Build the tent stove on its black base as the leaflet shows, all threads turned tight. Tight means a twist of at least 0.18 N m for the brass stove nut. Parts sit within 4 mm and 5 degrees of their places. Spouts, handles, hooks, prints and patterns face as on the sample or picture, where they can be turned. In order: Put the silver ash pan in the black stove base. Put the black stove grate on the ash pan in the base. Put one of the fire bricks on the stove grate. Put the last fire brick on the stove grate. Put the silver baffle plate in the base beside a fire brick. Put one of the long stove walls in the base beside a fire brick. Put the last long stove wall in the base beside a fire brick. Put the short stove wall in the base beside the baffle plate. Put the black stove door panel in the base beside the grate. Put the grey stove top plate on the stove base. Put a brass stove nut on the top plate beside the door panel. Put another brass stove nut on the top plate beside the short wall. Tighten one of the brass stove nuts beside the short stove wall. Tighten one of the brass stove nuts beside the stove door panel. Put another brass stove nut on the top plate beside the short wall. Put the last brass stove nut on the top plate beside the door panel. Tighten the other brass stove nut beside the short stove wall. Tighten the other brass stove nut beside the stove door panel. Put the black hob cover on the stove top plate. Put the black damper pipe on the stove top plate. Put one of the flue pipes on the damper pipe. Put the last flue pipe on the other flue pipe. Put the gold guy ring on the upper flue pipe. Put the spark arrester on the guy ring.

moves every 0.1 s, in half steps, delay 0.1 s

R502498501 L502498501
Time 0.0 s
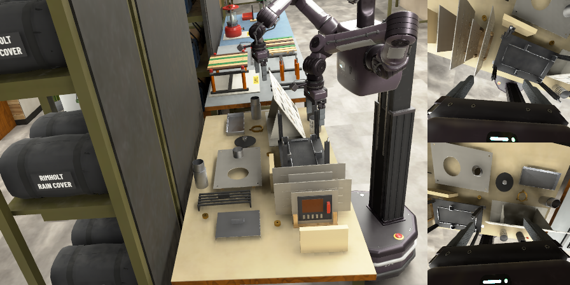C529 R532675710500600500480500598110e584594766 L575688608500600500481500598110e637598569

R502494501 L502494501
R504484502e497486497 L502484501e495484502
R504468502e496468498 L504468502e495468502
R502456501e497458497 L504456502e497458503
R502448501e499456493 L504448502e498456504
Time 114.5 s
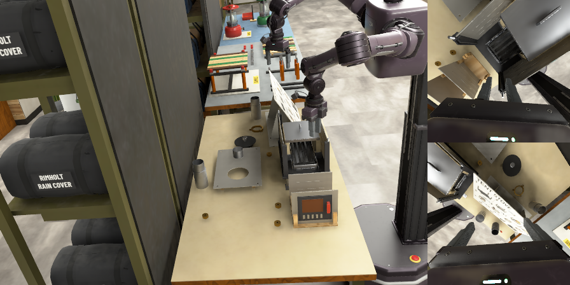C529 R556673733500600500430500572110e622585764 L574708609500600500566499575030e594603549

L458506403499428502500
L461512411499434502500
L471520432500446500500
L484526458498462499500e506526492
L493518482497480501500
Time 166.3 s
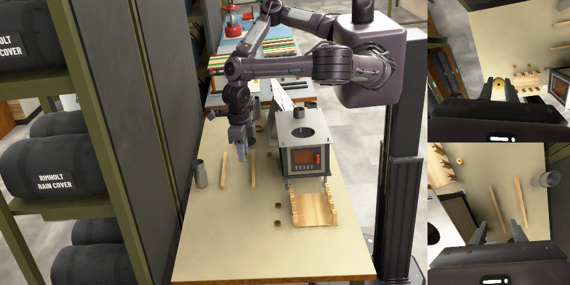C529 R505703633500600501403500524050e549596685 L501672523500600500531500595025e563589484

R518570405497462501500e460540421
R526570407499462502500e466538413
R533568410499462502500
R541568413499462502500
R546568415499462502500
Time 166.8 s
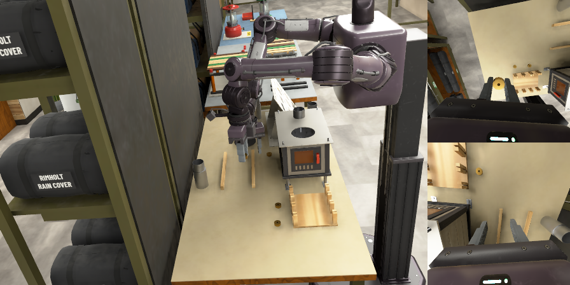C529 R511723607500600500401500486050e539607663 L501672523500600500531500595025e563589484

R552570418500462500500
R553572421500462500500
R550574422499462502500e509578434
R544578430497462501500e517602451
R538582443498464499500e528608458
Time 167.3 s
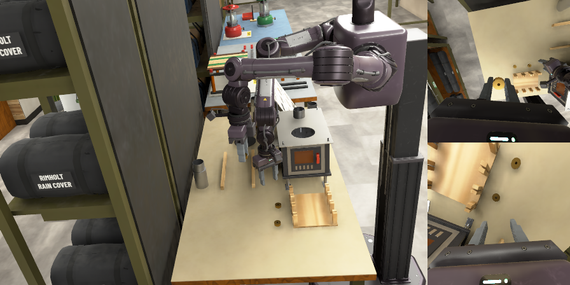C529 R523742585500600501411500454050e538624641 L501672523500600500531500595025e563589484

R528572462499472502500e530588467
R517556481499480502500e526566476
R507530494499488502500e516536489
hold
R501498503
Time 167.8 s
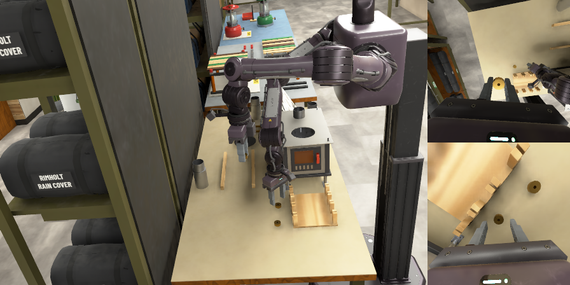C529 R530759576500600500425500434050e544645634 L501672523500600500531500595025e563589484

R501498503
hold
hold
R501498503
hold
R501498503
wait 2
R502516501e510520491
R503532499e520538489
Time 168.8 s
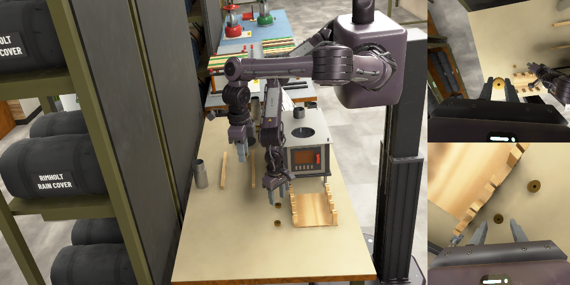C529 R529759576499600500425499434050e544645634 L501672523500600500531500595025e563589484

R504534500e522540490
R504528502e519534491
R504516502e512520492
R502504501500500500500e506508496
Re502502496
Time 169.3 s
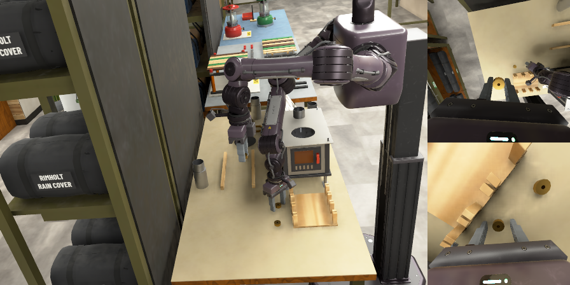C529 R530767575499600500425500434050e549653633 L501672523500600500531500595025e563589484

R503498503500500500460
R503498503500500500460
R501498503500500500460
hold
R504498502500500500460
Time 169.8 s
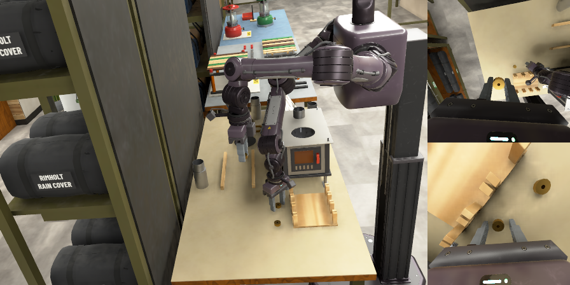C529 R529767576500600500425500434039e549654633 L501672523500600500531500595025e563589484

R504498502500500500468
hold
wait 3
R501478503500498500500
R501456503500492500500
R501440503500470500500
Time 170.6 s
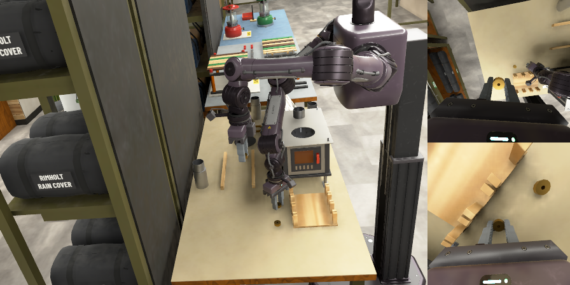C529 R530765575500600500425500433025e548653633 L501672523500600500531500595025e563589484

R503428503500446500500
R502410505500426500500
R504398506500412500500
R506394511500408500500e475404513
R506394516501408498500e482402516
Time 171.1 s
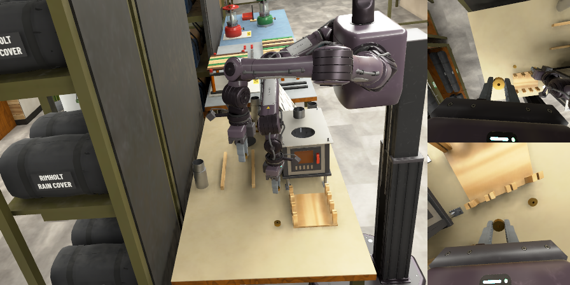C529 R530743576499600500473500404025e540636639 L501672523500600500531500595025e563589484

R507396523501408498500e488404521
R510398533500408500500
R513414554500408500500
R518432573501408498500
R520446588501408498500
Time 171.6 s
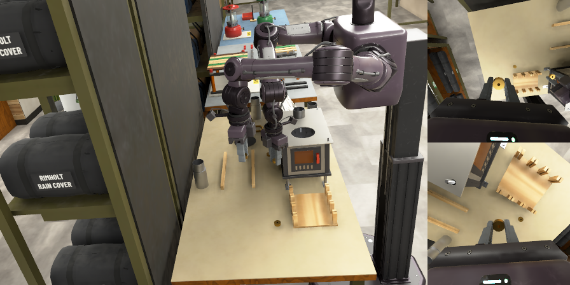C529 R532716584499600500558500419025e538609648 L501672523500600500531500595025e563589484

R521454595501408498500
R521458595500408500500e530436575
R522462589498414499500e536440571
R518476573501430498500
R513488554501448498500
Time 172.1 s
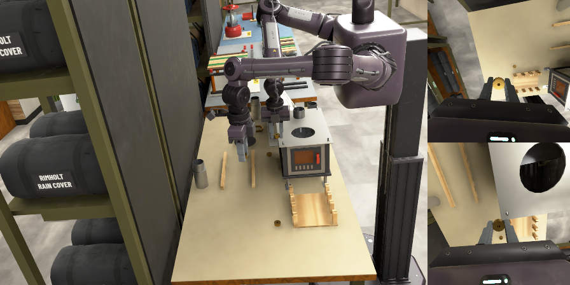C529 R536704607499600499599500485025e545590670 L501672523500600500531500595025e563589484

R509496530500470500500
hold
hold
hold
hold
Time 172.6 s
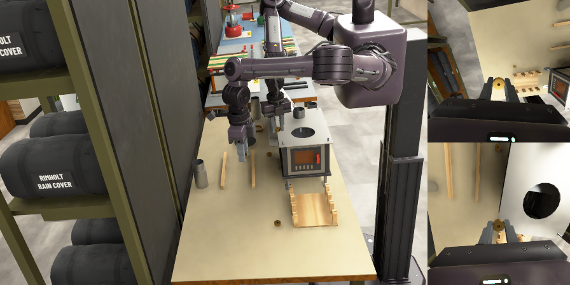C529 R538702617500600500598500518025e548587675 L501672523500600500531500595025e563589484

hold
B497498500
B488493499
B476486498
B464480497
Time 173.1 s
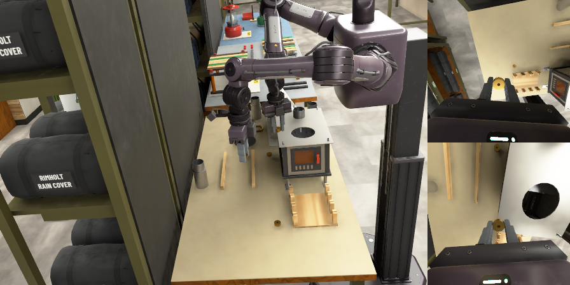C529 R540702617501600500598499518025e551587677 L502673524500600500531500595025e565589485

B455475497
B450472496
B450472496
B452473496
B458476497
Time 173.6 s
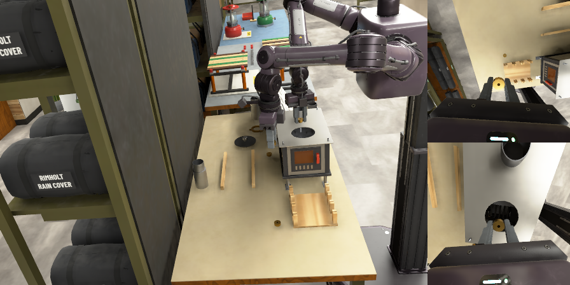C529 R567701632500600499599501516025e577586690 L529671539499600500532500595025e589589498

B467481498
B478488498
B490495499
hold
hold
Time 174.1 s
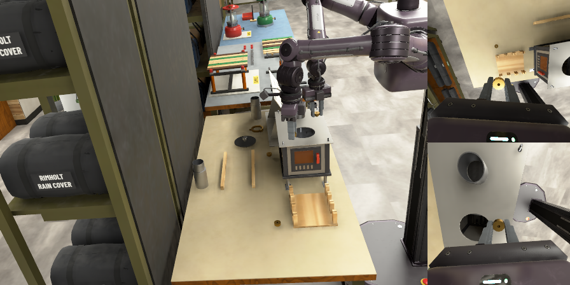C529 R584701641500600499599500515025e594587699 L545672549499600500533501594025e604589507

hold
hold
hold
hold
hold
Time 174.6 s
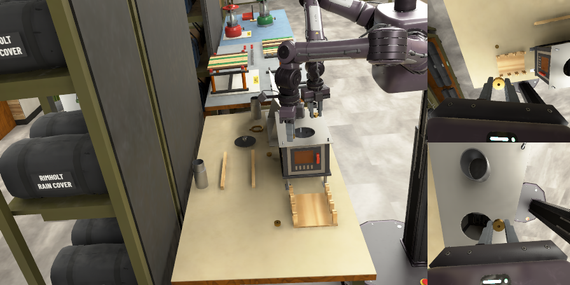C529 R583702640500600500599500516025e594587699 L543672547500600500533500594025e604589506

hold
hold
R506498520500492500500 L501506522500498500500
R515494546500484500500 L504512550500494500500
R520492572500476500500e533512574 L505518577500492500500
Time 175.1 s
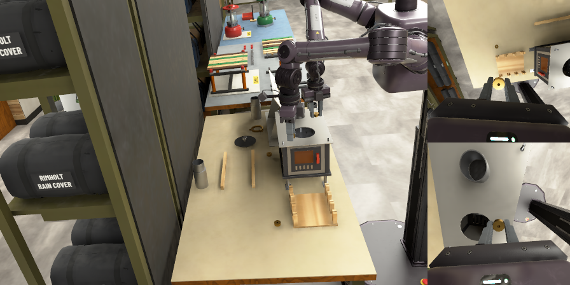C529 R583701641500600500598500518025e595586700 L543673549500600500532500595025e603589507

R522490589500468500500e547536602 L503524593499490502500
R523492600500464500500e564550612 L501530606499490502500
R525492603500462500500e582552606 L501532607500490500500
R525494596502462501500e586536586 L500532605500488500500
R523500587502464501500e584534568 L500532603502488501500
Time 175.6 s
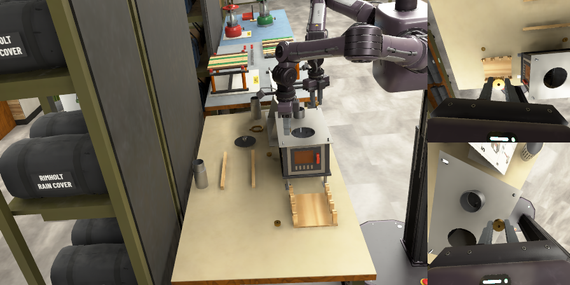C529 R588699663500600499590500543025e611595727 L543680572500600499524501597025e591590521

R517514560502472501500e559540546 L501532601502488501500
R512524536503480499500 L502538599502488501500
R506516516 L501550588502488501500
R501504503500496500500 L501562568500490500500
L500560539500492500500e483534549
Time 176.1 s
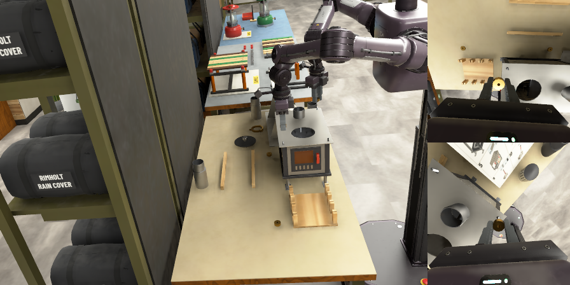C529 R592703681500600500575500566025e626603738 L543692603500600500511500599025e579597543

L502548516502494501500e490526526
L504524502
L504506495
hold
hold
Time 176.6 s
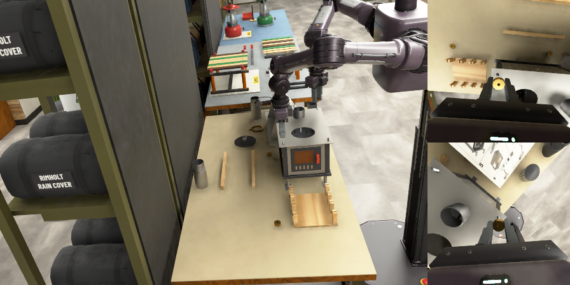C529 R592703681500600500575500566025e626603739 L542703609500600500507500600025e576603549

hold
hold
R502498495
L502498495
R502498495
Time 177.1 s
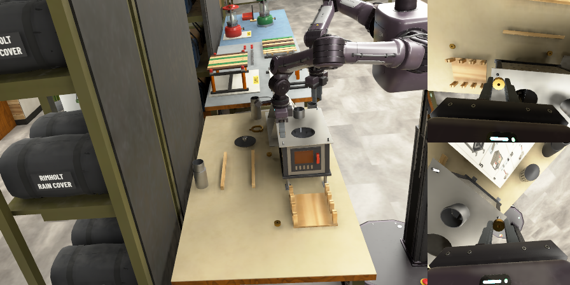C529 R592703681500600500575500566025e626603739 L542703609500600500507500600025e576603550

hold
hold
hold
R503502499 L503502499
R505508498 L503508499
R505516498e494516499 L502516496
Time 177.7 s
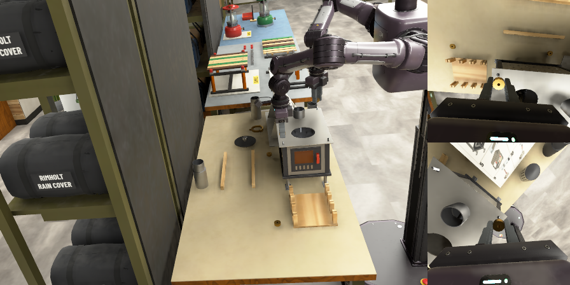C529 R592703680500600500575500566025e625603738 L542703609500600500507500600025e576603549

R502522496e491524500 L502522496
R502522496 L503522499
R503520499 L503520499
R503518499 L503518497
R503514497 L503516497
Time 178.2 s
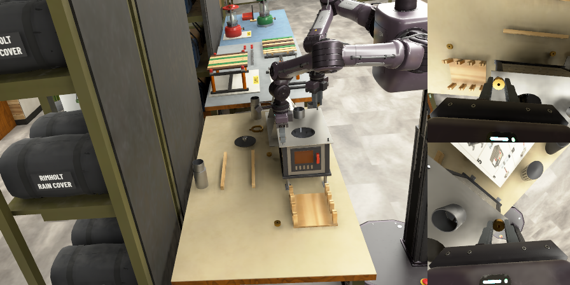C529 R592709680500600500575500566025e624608738 L542709609500600500507500600025e576607550

R503508497
L502502496
hold
hold
R503500499 L501500498
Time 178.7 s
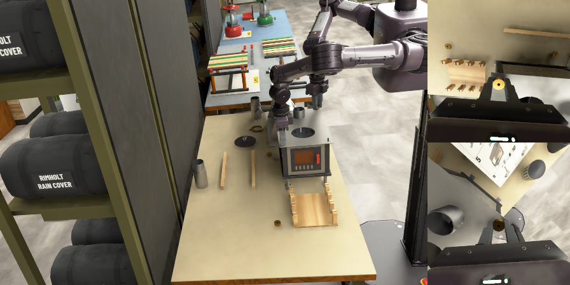C529 R592712680500600500575500566025e623609738 L542711609500600500507500600025e576608551

R503504499500508500500e501516503 L501502498500508500500
R503504499500548500500e503522503 L501504498500548500500e498508504
R503504499500592500500 L501504498500590500500
R503504499500610500500 L501504498500608500500
R503504499500614500500 L501504498500614500500e503472519
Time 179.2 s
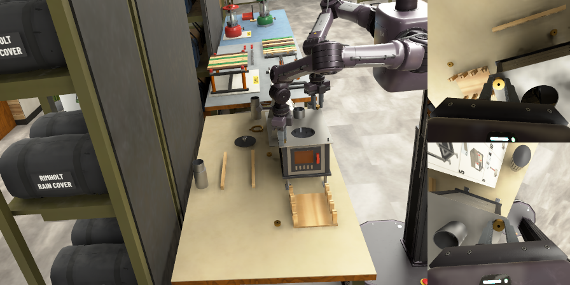C529 R592712680500600500594500535025e624612739 L542711609500600500541500591025e575608551

R504504500500614500500 L501504498502614501500
R504504500500614500500e498506499 L501504498500614500500e501486512
R504504500500614500500 L502504496500614500500e499500506
R505504498500614500500 L502504496500614500500e499502506
R505504498500614500500 L501504498500614500500e500500504
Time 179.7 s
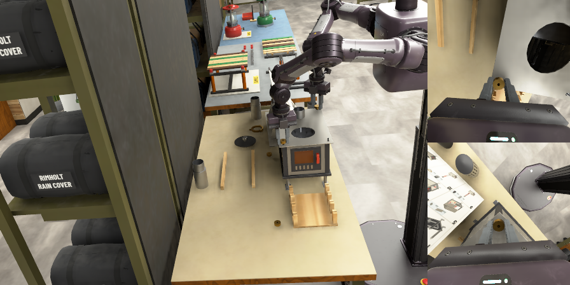C529 R592712680499600500567500426025e625613739 L542712609500600500600500496025e576602554

R507504499500614500500 L501504498500614500500e499506502
R507504499501614498500e496502498 L501504498500614500500e499504502
R506504496499614497500 L501502498502614501500e499502502
R506504496499614497500 L501502498500614500500e498506504
R506504496498614499500 L501502498500614500500e498508504
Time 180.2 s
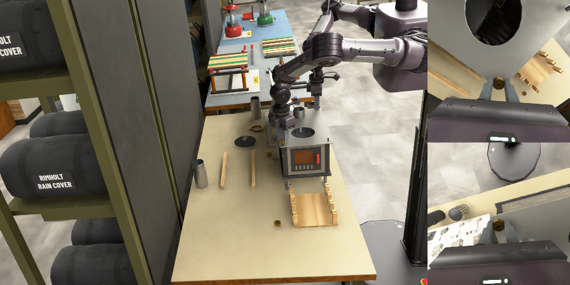C529 R592712681499600500466500406025e625615740 L543712609500600500542500409025e576602554

R506504496498614499500 L501502498502614501500e498506504
R506504496498614499500 L501502498502614501500e499500506
R507504494498614499500 L501502498500614500500e499504508
R505504493498612499500 L500502500500614500500e498508504
R505504493498612499500 L500502500500614500500e499502506
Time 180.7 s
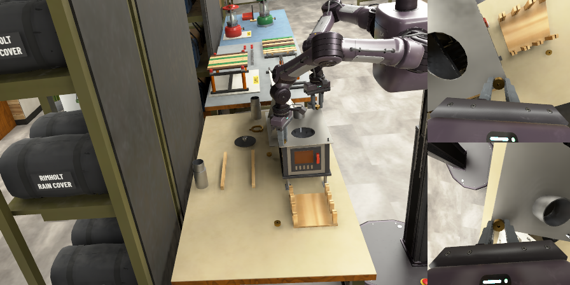C529 R592712681499600500401499487025e626616740 L543712609500600499440499420025e576602555

R505504493498614499500 L500502500502614501500e499502506
R504504495498614499500 L500502500501614498500e498508504
R502504495498614499500 L500502500500614500500e498506504
R502504495498614499500 L500502500502614501500e499502502
R502504495497614501500 L500502500501614498500e499500506
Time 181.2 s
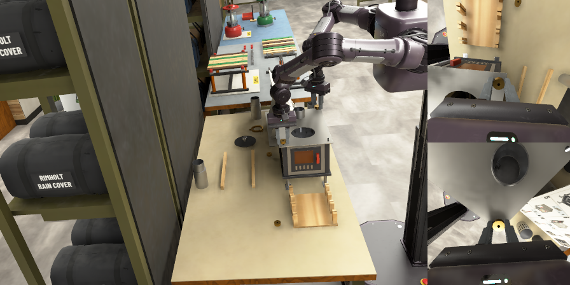C529 R592712681500600500442500581025e626618740 L542712609500600500401500516025e576602555

R502504495500614500500 L502502501500612500500
R502504496498606499510 L503502499500606500510
R501504498498566499508 L503502499501566498508
R501502498500524500500 L503502499500522500500
L503502499500504500500
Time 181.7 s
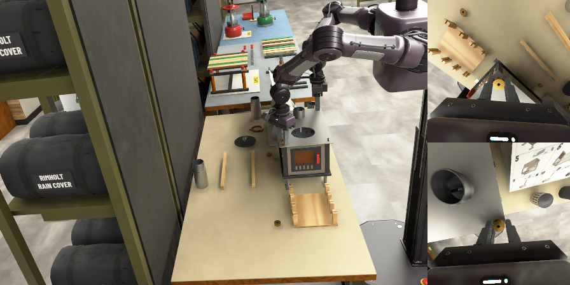C529 R592712681500600500521500598035e627619740 L542712609500600500445500583025e577598557

R503498499
hold
hold
hold
hold
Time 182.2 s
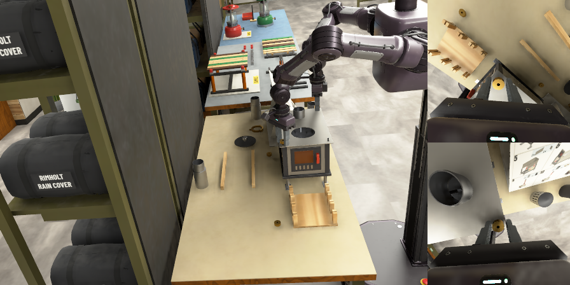C529 R592712681500600500522500598033e627620740 L542712609500600500446500584033e577598557

hold
R501500498500450500500e493492497 L501500498500450500500
R501500498500400500500 L503500499500400500500
R502498496500386500500 L503500497502384501500
R503498497500384500500 L502498496500384500500
R503498497499384502500e497492497 L502498496500384500500
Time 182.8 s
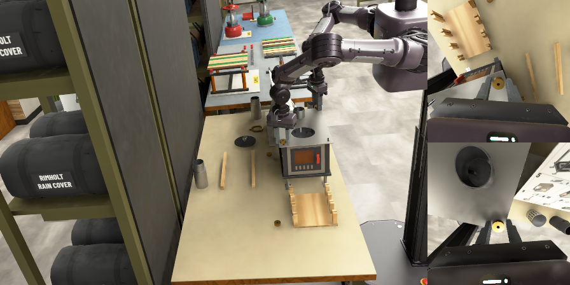C529 R592712681500600500463500593033e627619740 L542712609500600500408500538033e576603554

R503498499499384502500 L503500499499384502500
R501498498502384501500 L504500500500386500500
R501500498502384501500e489492495 L503498499500384500500
R501500498500384500500 L502498496500384500500
R501498498500384500500 L502500496500384500500e500526496
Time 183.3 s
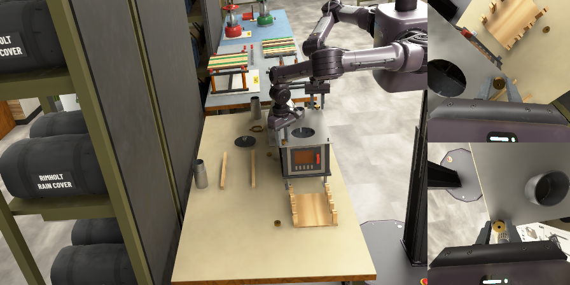C529 R592712681500600500402500518033e626617740 L542712609500600500418500442033e575613549

R503498497500384500500 L503500497500384500500e500514500
R503498499500384500500 L503498499499384502500e499500506
R503498499499384502500 L503498499499386502500e499502506
R503498499499384502500 L503500499500386500500e499502506
R503498499502384501500 L503500497500384500500e498504504
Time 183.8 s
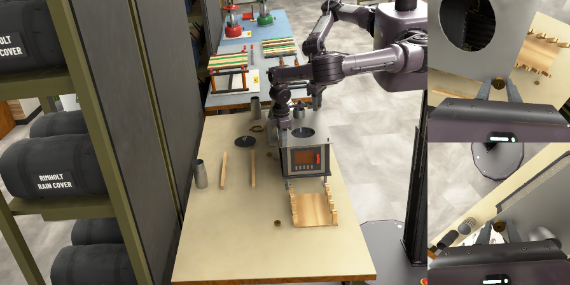C529 R592712681500600499450499413033e626615740 L542712609500600500527500404033e575616548

R502498496502384501500 L502498496500384500500e498498504
R502498496500384500500 L502498496500384500500e498502504
R501500498500384500500 L503498499500384500500e499502506
R503500499500384500500e493490497 L503500499500384500500e499498506
R503498497500384500500 L503498499500384500500e499498506
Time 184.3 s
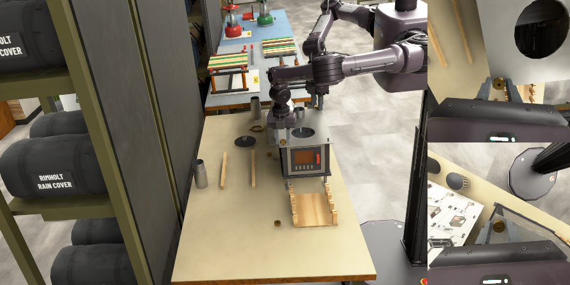C529 R592712681500600500557500418033e625614739 L542712609500600500598500483033e575616548

R501498498500384500500 L503498497500384500500e497502501
R503498499500384500500 L503498497500384500500e497502501
R501498498500384500500 L502500496500384500500e498502504
R503500497500392500467 L503502497500392500467
R503498497500434500500 L503498499500434500500
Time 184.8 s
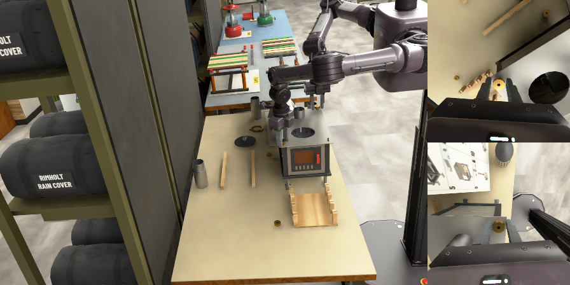C529 R592712681500600500599500515033e624611739 L542712609500600500559500581033e575616548

R501498498500478500500 L501498498500478500500
hold
hold
hold
hold
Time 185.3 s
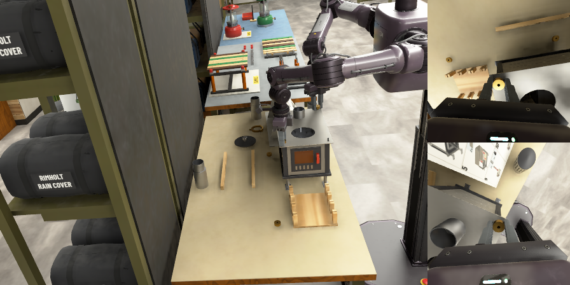C529 R592712680500600500590500544024e624611739 L542712609500600500532500595025e575618548

hold
R503500499500550500500 L503500499500550500500
R503498499500600500500e498504499 L503500499500600500500e498476510
R503498499500614500500 L503500499502614501500
R503498499500616500500 L503500497500616500500
R503498499500616500500e498506499 L503498497500616500500e500472520
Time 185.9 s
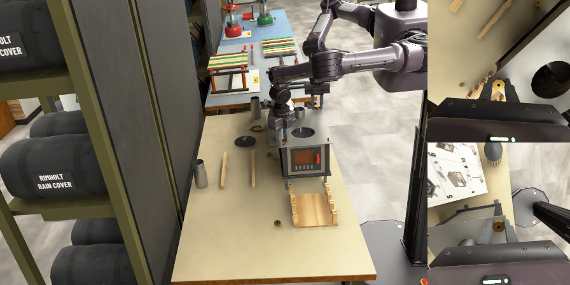C529 R592712680500600499597500474024e624612739 L542712609500600500586500551025e575613549

R504498500500616500500 L502498496500616500500
R504498500500616500500 L501498498500616500500e502468521
R504498500501616498500 L501498498500616500500
R504498500501616498500e496504498 L501498498500616500500
R504498500500616500500 L501498498500616500500
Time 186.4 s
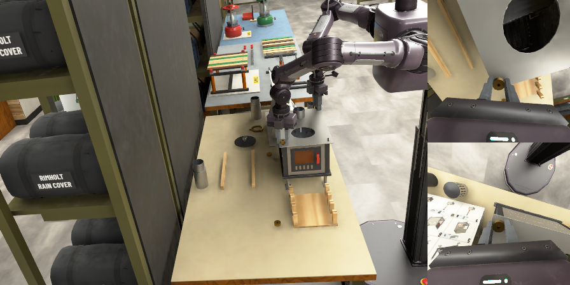C529 R592712680500600500519500402024e625614740 L543712609500600500583500444025e576605553

R504498500500616500500 L501498498500616500500e502486514
R504498500500616500500e496502498 L501498498500616500500e500500504
R503498499500616500500 L501498498500616500500e498506504
R503498499498616499500 L501498498500614500500e498506504
R503498499498618499500 L501498498500614500500e499502506
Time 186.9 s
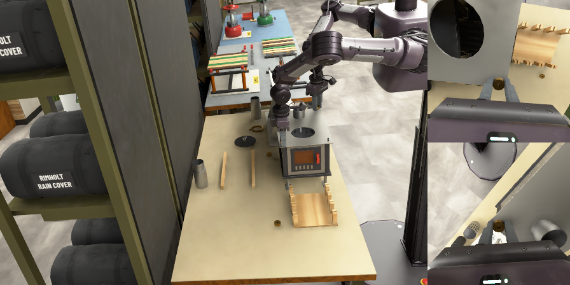C529 R592712681499600500420500440024e625615740 L543712609500600500486500401025e576601555

R503498499500618500500 L500498500500616500500e499500506
R503498499500616500500 L500498500500616500500e499502506
R503498499500616500500 L500498500500616500500e499504502
R503498499501616498500 L500498500500616500500e499502506
R503498499500616500500 L500498500500616500500e499500506
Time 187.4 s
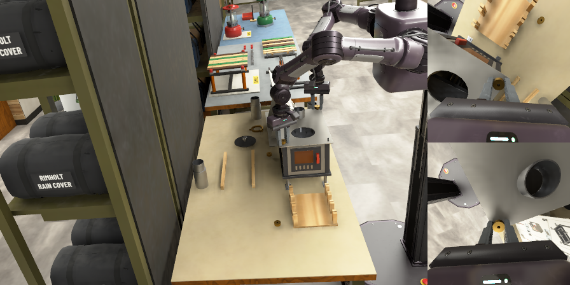C529 R592713681500600500412500547024e626617740 L542712608500600500405500469025e576601555

R503498499500616500500 L502498501500616500500e499504502
R503498499500616500500 L502498501500616500500e498508504
R503498499500616500500 L502498501500618500500
R503498499498608499510 L502498501500608500510
R503498499500566500509 L503498499500566500508
